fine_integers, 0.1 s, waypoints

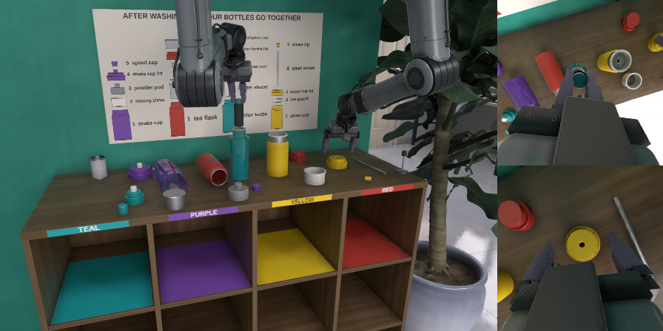R 448 -344 972, 46 -11 -88, -23 -97 0, 93. L 436 44 1180, 37 -19 -91, -45 -89 0, 24. Base. Camera -744 362 1354, 91 -27 -32, -29 -96 0
44825,-34441,97246,29778,-3502,7393,9259,43645,4423,118035,28935,-6863,6333,2389,0,0,0

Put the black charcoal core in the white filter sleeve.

44828,-34438,96047,29780,-3502,7386,9259,43408,4587,116505,28973,-6748,6352,18,-44,25,0
